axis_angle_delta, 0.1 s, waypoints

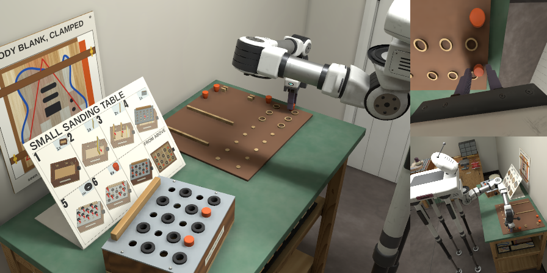R 604 -268 887, 1 0 -100, 20 -98 0, 33. Base. Camera 19 1117 1758, 47 -68 -57, -82 -57 0

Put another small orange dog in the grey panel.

position: 0.0 0.0 0.0; rotation: -0.65 0.54 -0.54 0.4; gripper: 0.0
base: -0.1 0.0 0.0
